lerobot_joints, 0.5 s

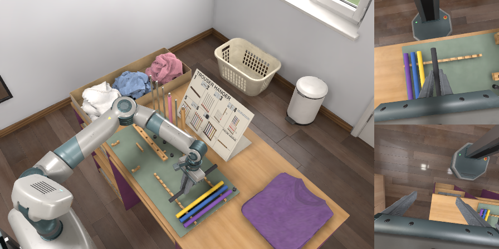R joints 31 109 -9 125 -63 99 -149, 332 -506 312, 0 0 -100, 0 100 0, 128. L joints 98 14 -108 86 113 -80 66, 575 14 87, -25 0 -97, 0 100 0, 17. Torso joints 658. Base. Camera 143 -553 1442, 39 49 -78, 79 -62 0
{"right_j1.pos": 31.1, "right_j2.pos": 108.5, "right_j3.pos": -8.5, "right_j4.pos": 124.9, "right_j5.pos": -63.0, "right_j6.pos": 99.4, "right_j7.pos": -149.2, "right_grip.pos": 100, "left_j1.pos": 98.0, "left_j2.pos": 13.7, "left_j3.pos": -107.9, "left_j4.pos": 85.5, "left_j5.pos": 113.1, "left_j6.pos": -80.0, "left_j7.pos": 66.3, "left_grip.pos": 13, "t1.pos": 658.5, "forward.pos": 0.0, "left.pos": 0.0, "turn_left.pos": 0.0}

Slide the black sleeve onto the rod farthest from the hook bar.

{"right_j1.pos": 31.0, "right_j2.pos": 108.5, "right_j3.pos": -8.3, "right_j4.pos": 124.8, "right_j5.pos": -63.0, "right_j6.pos": 99.6, "right_j7.pos": -149.3, "right_grip.pos": 100, "left_j1.pos": 110.4, "left_j2.pos": 29.3, "left_j3.pos": -108.9, "left_j4.pos": 103.8, "left_j5.pos": 102.2, "left_j6.pos": -76.4, "left_j7.pos": 70.8, "left_grip.pos": 11, "t1.pos": 657.1, "forward.pos": 0.1, "left.pos": -0.1, "turn_left.pos": 0.0}
